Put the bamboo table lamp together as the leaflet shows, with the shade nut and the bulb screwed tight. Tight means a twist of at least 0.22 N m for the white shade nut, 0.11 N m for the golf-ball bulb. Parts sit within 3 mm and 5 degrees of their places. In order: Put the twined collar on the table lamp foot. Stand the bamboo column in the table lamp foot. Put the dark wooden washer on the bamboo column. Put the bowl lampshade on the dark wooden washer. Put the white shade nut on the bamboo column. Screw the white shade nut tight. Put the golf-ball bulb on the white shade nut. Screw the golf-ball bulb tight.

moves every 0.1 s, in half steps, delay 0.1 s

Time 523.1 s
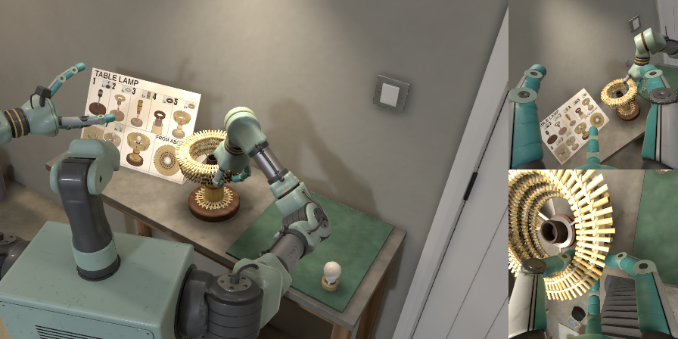C538 R483712517482592535540540417043t500464647i522515645m479514645e532699454 L408643494576507565565500424142t500582647i571459647m429459647e309682450

R502498496t500489500i514507501m485508501
Rt500487499i517509501m482509501
Rt500492500i515507501
Rm492504501
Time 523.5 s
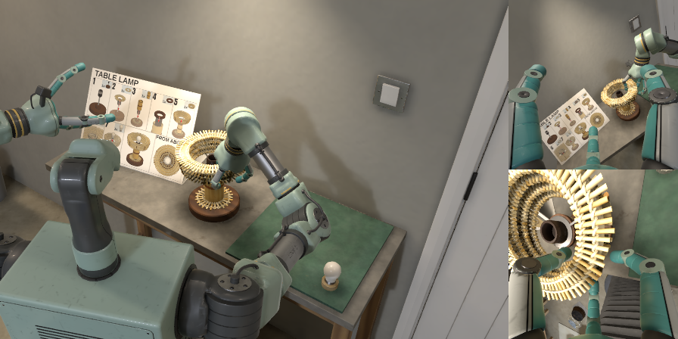C538 R483712517482592535540540417062t500455647i531519646m469519646e532699454 L408643494576507565565500424142t500582647i571459647m429459647e309682450

hold
Rm498501500
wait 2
R505484493
R509470486500502500500
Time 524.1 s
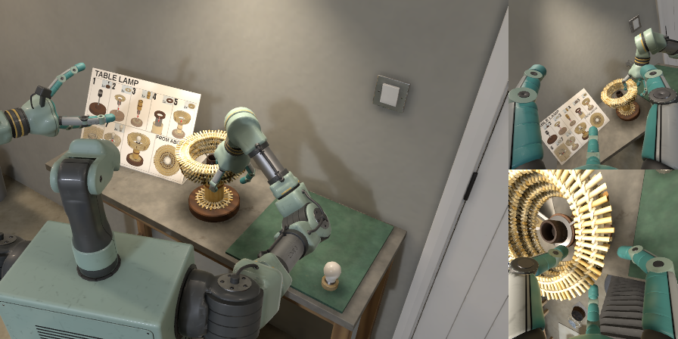C538 R483712517482592535540540417083t500450647i542524646m458525646e532699454 L408643494576507565565500424142t500582647i571459647m429459647e309682450

R518448472498510504500
R530436459497522508500
R543440450493546520500e563446474
R555456447492572529500e571458462
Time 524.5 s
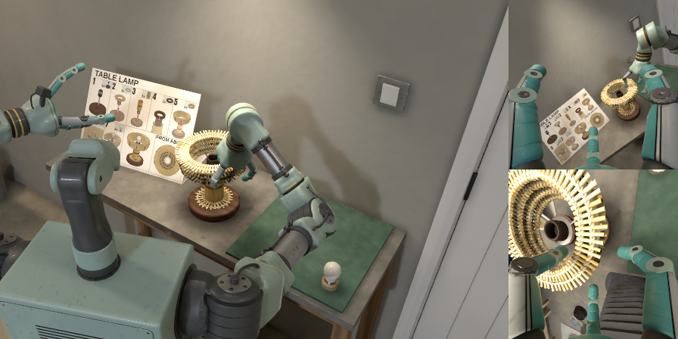C538 R485706514482592536536540416083t500450647i542524646m457525646e536694454 L408643494576507565565500424142t500582647i571459647m429459647e309682450

R562478452488592538500
R561494457490602542500
R561508463488606543500
R558516466491608543500e559500446
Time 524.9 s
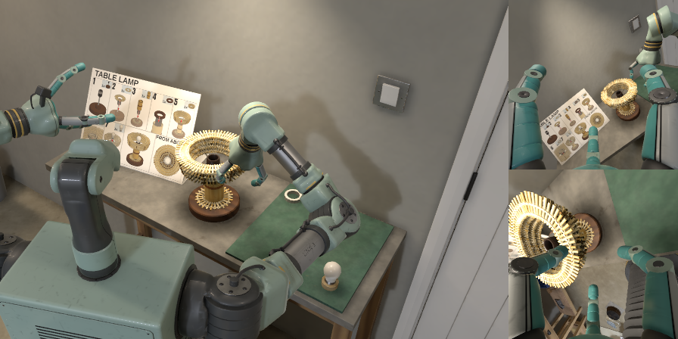C538 R492701508482591538501539408083t500450647i542524646m457525646e548688447 L408643494576507565565500424142t500582647i571459647m429459647e309682450

R558522469491610543500e552506447
R558528469491608541500
R558532471493600539500
R554532473493588534500
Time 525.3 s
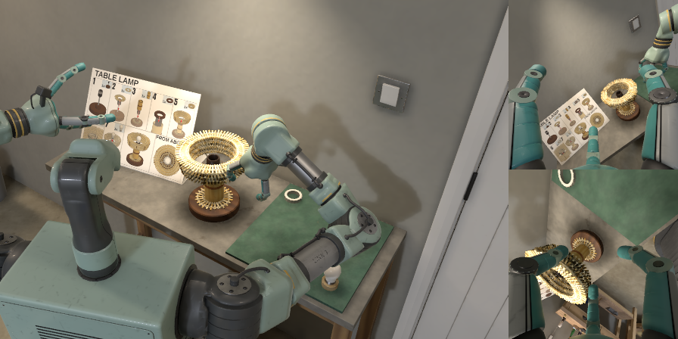C538 R501704503485589543444529422083t500450647i542524646m457525646e557688439 L408643494576507565565500424142t500582647i571459647m429459647e309682450

R548530475495568527500
R539524478496546517500
R526516484498526510500
R516508491
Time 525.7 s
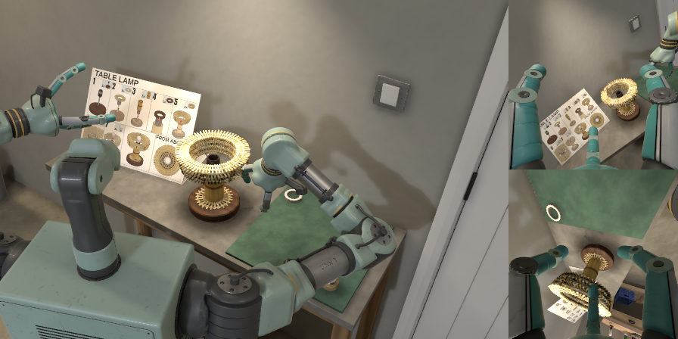C538 R510709499490588546411513456083t500450647i542524646m457525646e563689431 L408643494576507565565500424142t500582647i571459647m429459647e309682450

hold
hold
R500498497
hold
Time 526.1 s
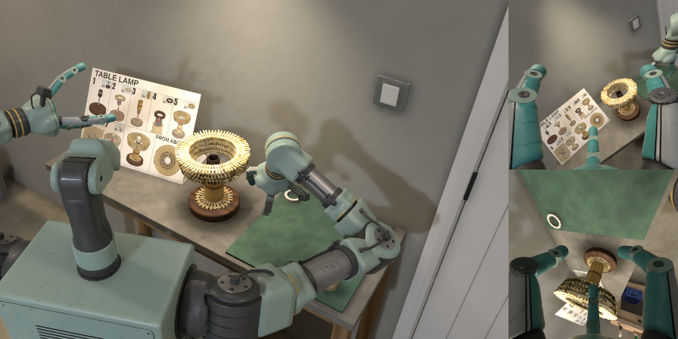C538 R512711499491588546409511461083t500450647i542524646m457525646e564690429 L408643494576507565565500424142t500582647i571459647m429459647e309682450

B501501499
B506505494
B516512485
B528521474
B539529464
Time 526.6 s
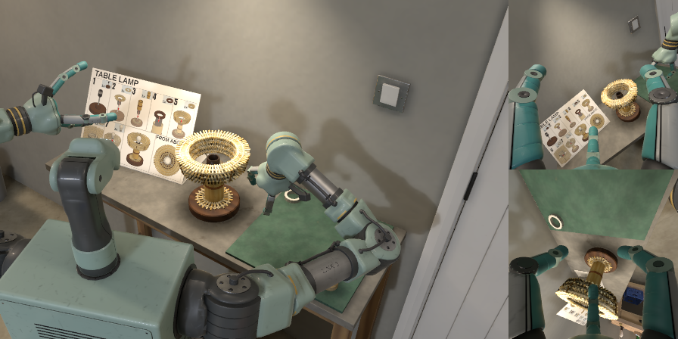C538 R513710499492588547408511463083t500450647i542524646m457525646e563690430 L410642495577507563564500423142t500582647i571459647m429459647e309682455

B548534456
B553537452
B553538451
B550536453
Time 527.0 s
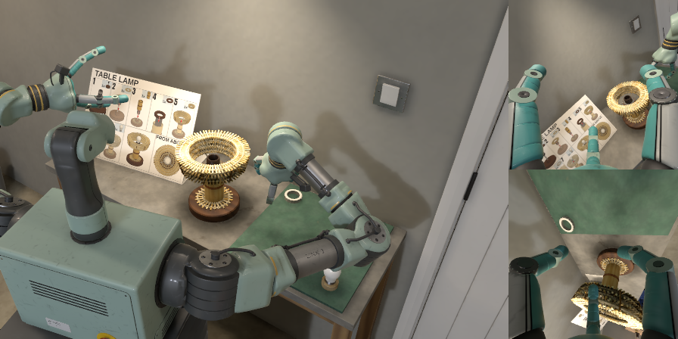C538 R517711511497588547404511473083t500450647i542524646m457525646e560690436 L414643520584507554554499416142t500582647i571459647m429459647e311682489

B544532458
B536526467
B524518477
B512509488
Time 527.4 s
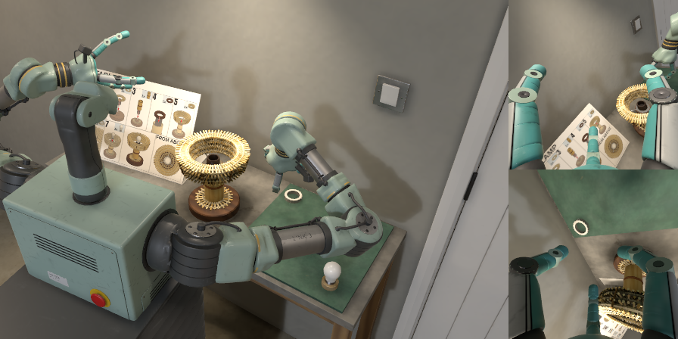C538 R523711522503588547402511485083t500450647i542524646m457525646e557690441 L422643543590507544544499410142t500582647i571459647m429459647e316681524

hold
hold
hold
hold
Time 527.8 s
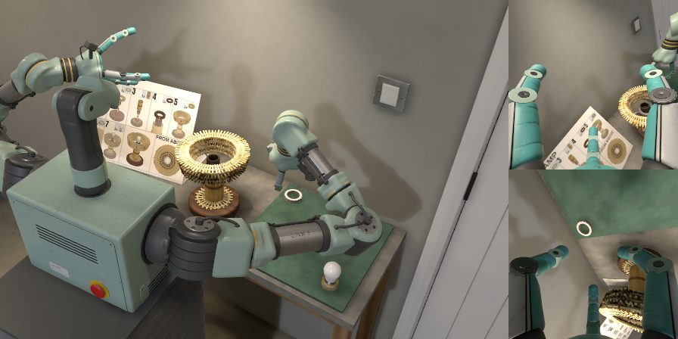C538 R525710522503588547401511487083t500450647i542524646m457525646e557689441 L424642544591507542542500409142t500582647i571459647m429459647e317681530

hold
hold
hold
hold
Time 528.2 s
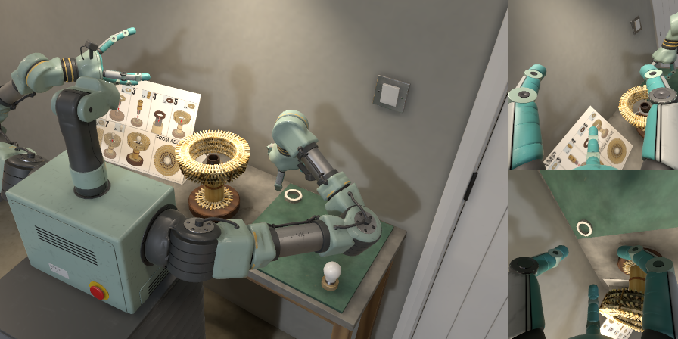C538 R525711523503588546401511487083t500450647i542524646m457525646e557690442 L424643546591507542542500409142t500582647i571459647m429459647e317682530

hold
hold
hold
hold
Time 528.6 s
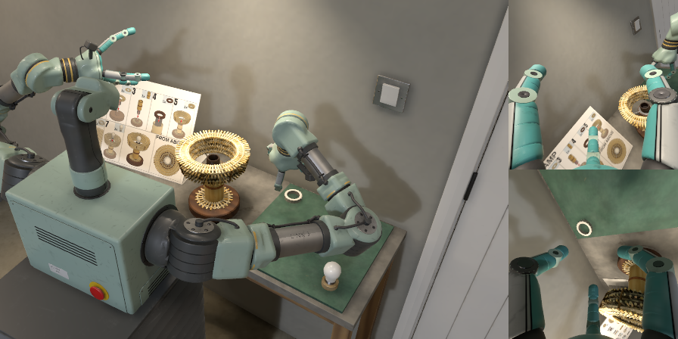C538 R525711522504588547401511487083t500450647i542524646m457525646e557690442 L424642545590507542542500409142t500582647i571459647m429459647e317682530

hold
R505502509t500503500i498499500m502499500
R513510520497500500500t500505500i496498500m504497500
R523532546487500498500i496498500m504497500
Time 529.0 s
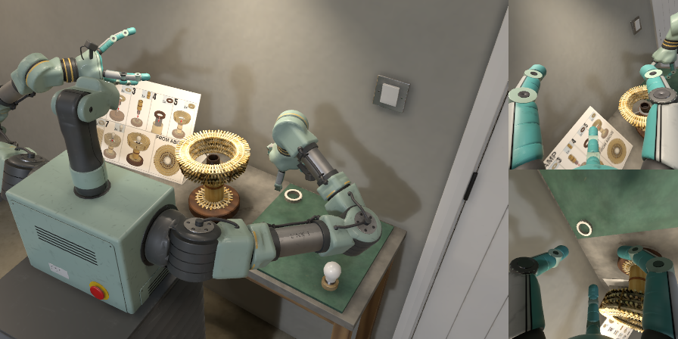C538 R525711523504588547401511487082t500451647i542524646m458525646e557690442 L424643545591507542542500409142t500582647i571459647m429459647e317682530

R532554568472502496500t500505499i496498500m504497500
R537572582458502495500i496498500m504498500
R537582588446502498500t500510498i487493498m512493498
R536588584445502502500t500503500i496498500m504498500
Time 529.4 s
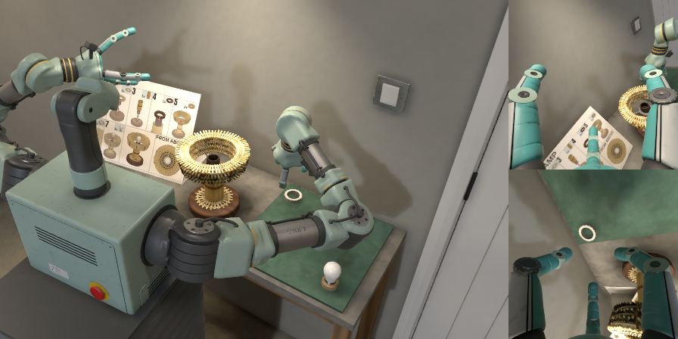C538 R528716529504592540402511486072t500456646i538522647m462522646e553691450 L424642545590507542542500409142t500582647i571459647m429459647e317682530

R532590574447500505500t500499501i502501501m498501501
R528588564456500508500t500496501i506503501m495503501
R521578543466500507500
R513560526478500506500
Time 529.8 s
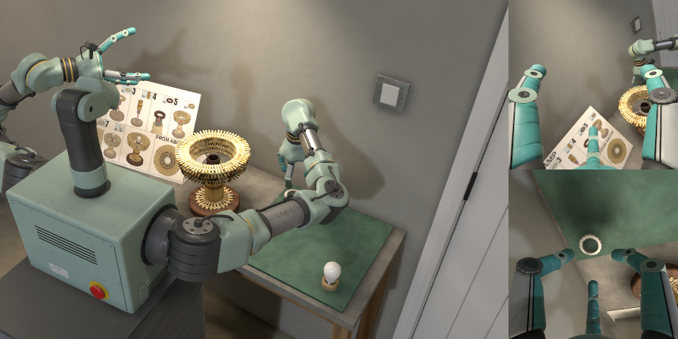C538 R534731543503600510401504484065t500459647i535520647m465520647e541689469 L424643546590507542542500409142t500582647i571459647m429459647e317681530

R507538510
hold
R501506499
hold
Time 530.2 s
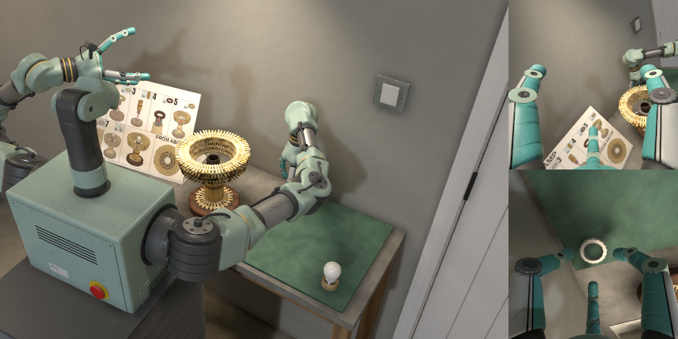C538 R536739546500600500401500484068t500458646i536521647m464521647e534691476 L424643546590507542542500409142t500582647i571459647m429459647e317681530

hold
hold
R500512497
R500528494
R500550494
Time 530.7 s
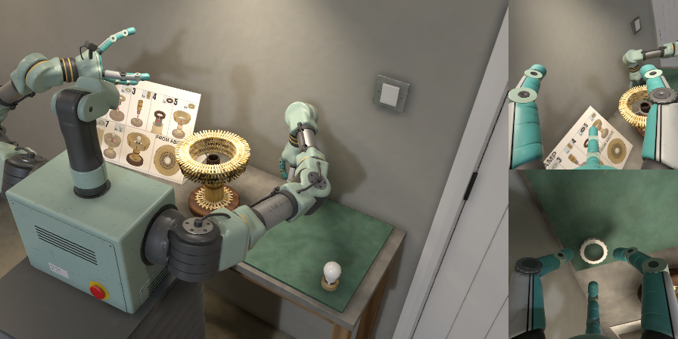C538 R536740546500600500401500484068t500458646i536521647m464521647e534691476 L424643545591507542542500409142t500582647i571459647m429459647e317681530

R500562494
R500560497
R499550496
R500530497
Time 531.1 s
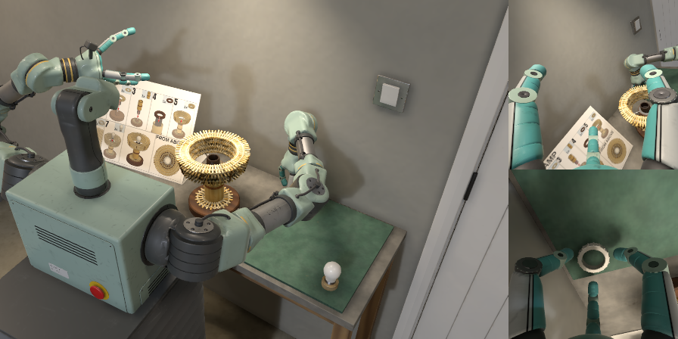C538 R536748546500600500401500484068t500458646i537521647m464521647e533696476 L424643545591507542542500409142t500582647i571459647m429459647e317681530

hold
hold
hold
hold
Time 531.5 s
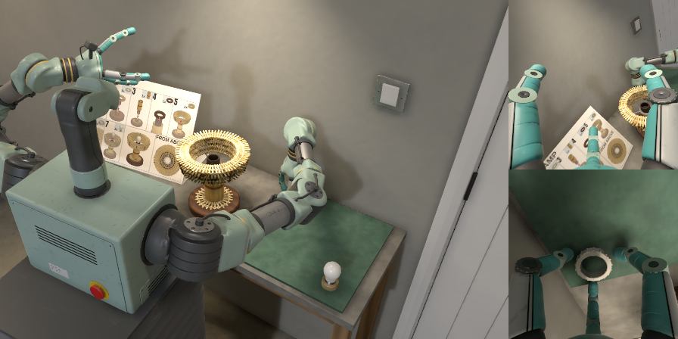C538 R536752546500600500401500484068t500458646i537521647m464521647e532698475 L424643545591507542542500409142t500582647i571459647m429459647e317681530

Rt500508500i493496500m507496500
Rt500512500i490494500m511494500
Rt500508500i493496500m507496500
Rt500506498i491495497m509495497
Rt500515495i480488492m519489492
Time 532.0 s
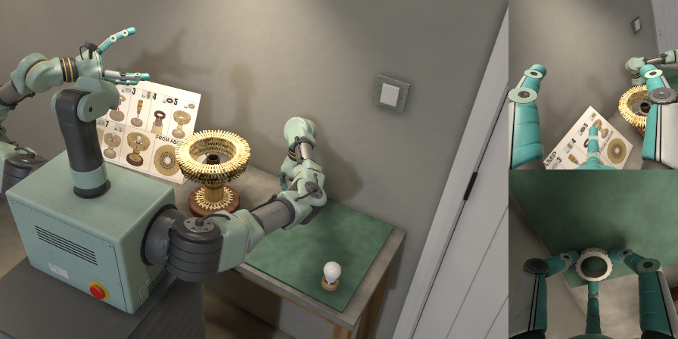C538 R536752546500600500401500484051t500467646i530517646m471516646e532698475 L424643545591507542542500409142t500582647i571459647m429459647e317681530

Rt500523490i470483485m529483485
Rt500524490i470483485m529484485
Rm529484485
Rt500522491
hold
Rm529485485
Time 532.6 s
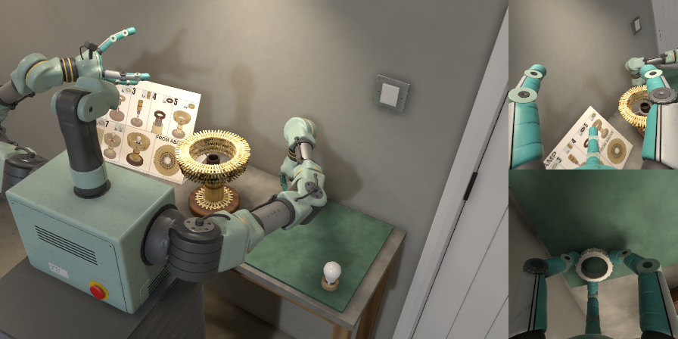C538 R536752546500600500401500484048t500469645i529517646m472515646e532698475 L424643545591507542542500409142t500582647i571459647m429459647e317681530

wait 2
R498480491500498500500
R495460486500492500500
R486420475500474500500
R475386466500450500500
R464356460500422500500
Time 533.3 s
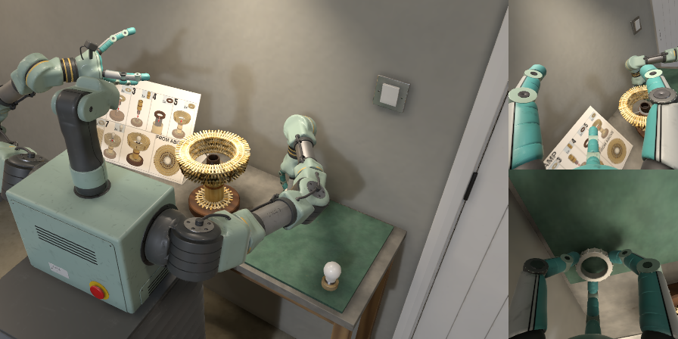C538 R535748545500600500402500481048t500469645i529517646m472515646e534696474 L424643546591507542542500409142t500582647i571459647m429459647e317681530

R456342461500398500500
R449342468500382500500
R443348476500374500500e507398510
R438360486499372499500e496394517
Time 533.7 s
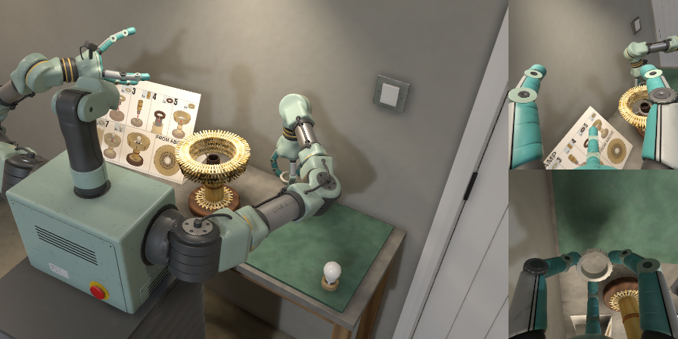C538 R529727540500600501420501440048t500469645i529517646m472515646e539686472 L424642545591507542542500409142t500582647i571459647m429459647e317681530

R435368491499372499500e486386518
R427378497497370500500m530486486e475390520
R418388499499370501500e466398525
R401398501499370501500e455406531
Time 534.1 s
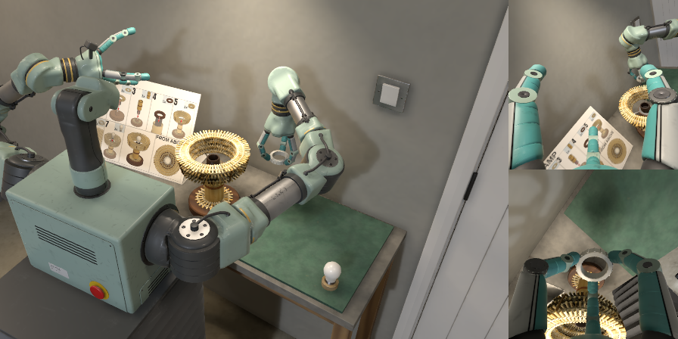C538 R520707539501600501473501404048t500469645i529517646m472516646e539670474 L424643545591507542542500409142t500582647i571459647m429459647e317682530

R385412502500372500500e446418536
R363436501500372500500e436440545
R343464497500376500500e428462552
R336498493499390501500
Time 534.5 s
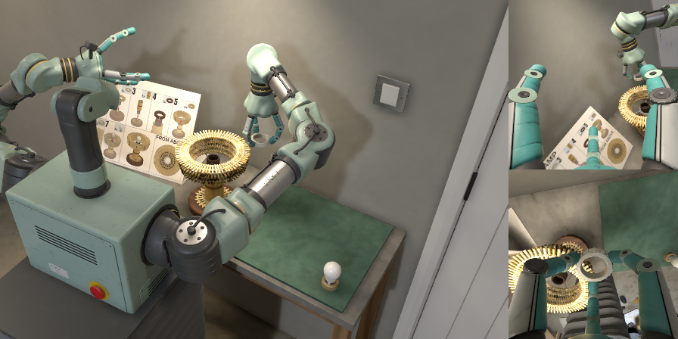C538 R507694539500600500531500405048t500469645i529516646m473516646e532656478 L424643545591507542542500409142t500582647i571459647m429459647e317681530

R342522490499408501500
R372532490499434501500
R406530492500456500500
R445520493501476501500
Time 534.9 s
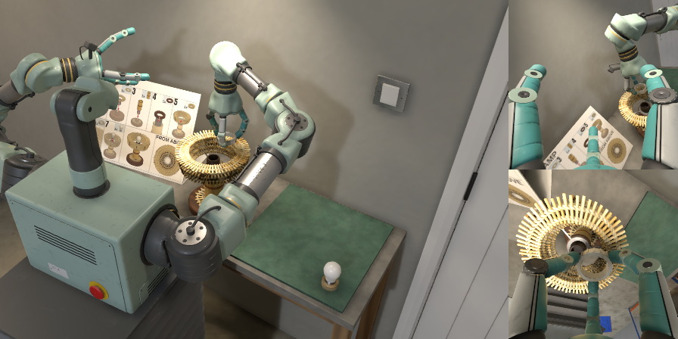C538 R483694539501600500577499436048t500469645i529516646m473516646e522656486 L424643545591507542542500409142t500582647i571459647m429459647e317681530

R472510493
hold
Rt500521492i469484485
hold
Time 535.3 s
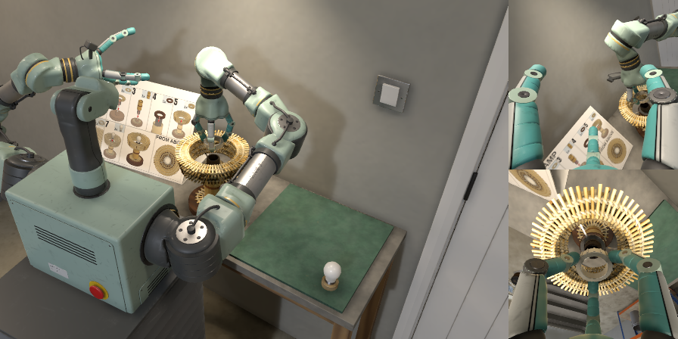C538 R473697538500600500586500448048t500469645i529516646m473516646e519659488 L424643545591507542542500409142t500582647i571459647m429459647e317681530

hold
R500500497500492500500
R502504496500482500500
R502510496500468500500
R502514496500458500500
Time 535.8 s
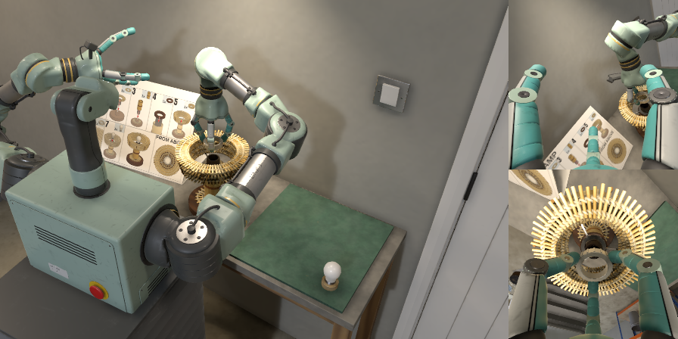C538 R473697538500600500586500450048t500469645i529517646m472516646e519659489 L424643545591507542542500409142t500582647i571459647m429459647e317681530

R502516496500452500500
R500518497500450500500
R502520496500450500500
R500518497500448500500
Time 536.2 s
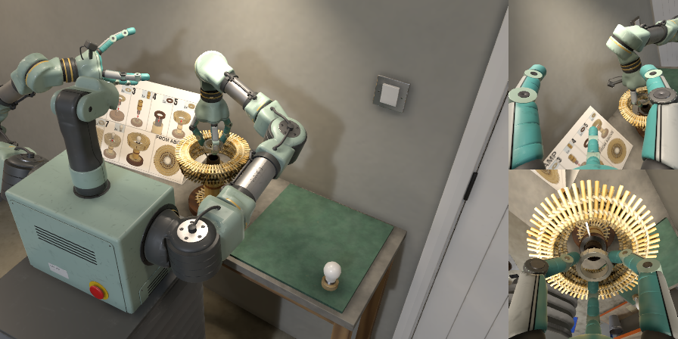C538 R473700538500600500596500472048t500469645i529517646m472516646e519664489 L424643545591507542542500409142t500582647i571459647m429459647e317681530

R502518496500448500500
R502518496500448500500
R500518494500448500500
R499518496500450500500
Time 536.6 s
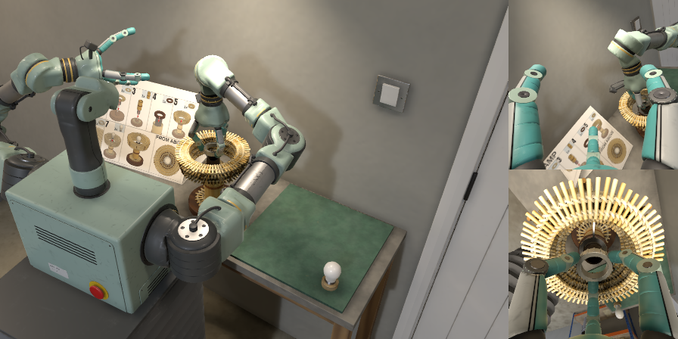C538 R473703538500600500600500498048t500469645i529517646m472516646e518669490 L424643545591507542542500409142t500582647i571459647m429459647e317681530

R499520496500452500500
R500522497500456500500
R502528496500468500500
R502530496
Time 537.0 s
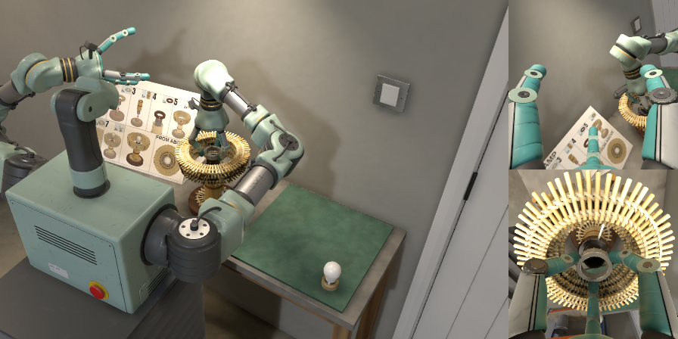C538 R473706538500600500597500523048t500469645i529517646m472516646e517674490 L424643545591507542542500409142t500582647i571459647m429459647e317681530

R502532496
R500526497
R500518497
Ri469485485m529486486
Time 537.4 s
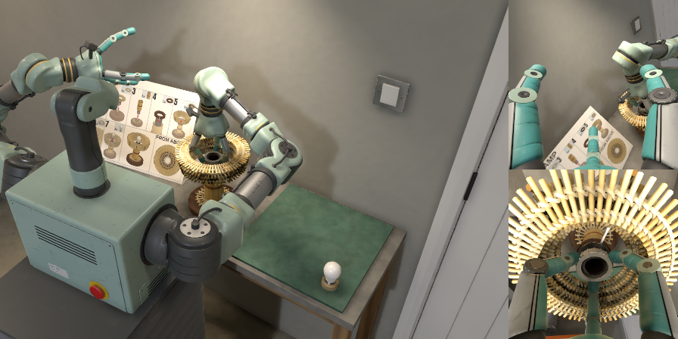C538 R473711538500600499595500531048t500469645i529517646m472516646e517680490 L424643545591507542542500409142t500582647i571459647m429459647e317681530

hold
hold
hold
R503502497500546500500t500518493i472486487m527487488
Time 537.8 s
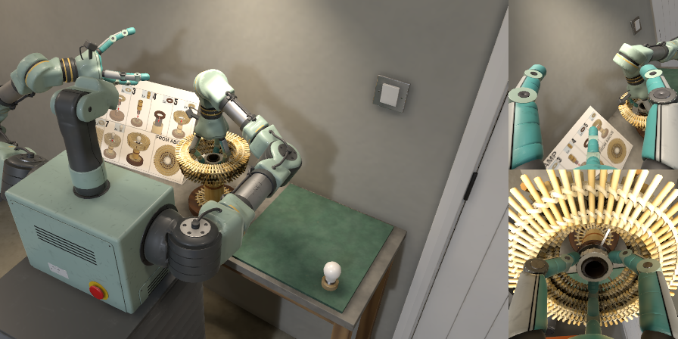C538 R473712538500600500595500531048t500469645i529517646m472516646e517681490 L424643545591507542542500409142t500582647i571459647m429459647e317681530

R504502499500594500500t500515495i476488490m523489491e506486497
R504502499500634500500t500513496i478490491m521491492
R504502499500654500500t500512496i480491492m519492493
R504502499500660500500t500511497i481492493m517493494
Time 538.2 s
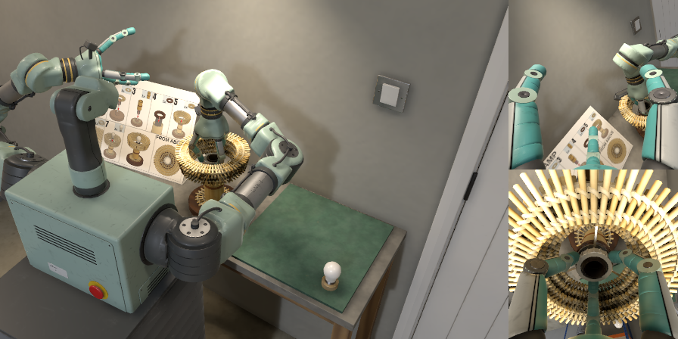C538 R473712538500600500600500499049t500469646i529517646m472516646e518679490 L424643545591507542542500409142t500582647i571459647m429459647e317681530

R504502499500664500500i482492494
R504502499500664500500t500510497m516493495
R503502497500664500500i482493494
R503502497500664500500i483493494m515494495e506446492
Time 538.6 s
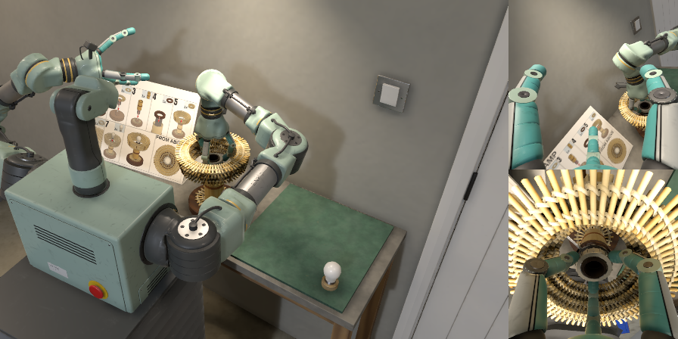C538 R473712538500600500559500420049t500468646i530517646m472516646e520670489 L424643545591507542542500409142t500582647i571459647m429459647e317681530

R504502496500664500500
R504502496500666500500
R503502494499666499500
R503502494499666499500
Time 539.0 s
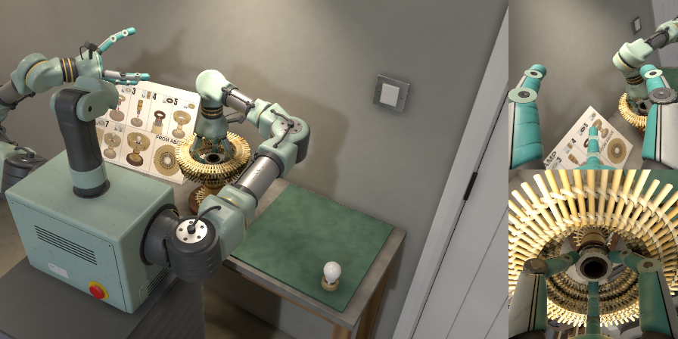C538 R473712539500600500480500402050t500468646i529517646m472516646e521661487 L424643546591507542542500409142t500582647i571459647m429459647e317681530

R502502496499664499500
R502502496500664500500
R502502496500664500500
R500502494500664500500
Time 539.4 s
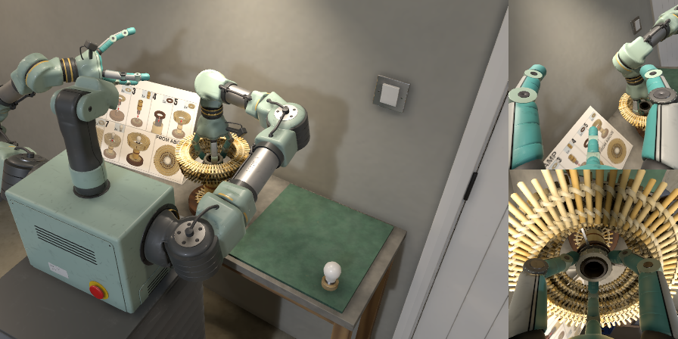C538 R474713539500600500414500449050t500468646i529517646m472516646e520652486 L424643545591507542542500409142t500582647i571459647m429459647e317681530

R500502494500664500500
R500502494500664500500
R499502496500664500500
R499502496500664500500
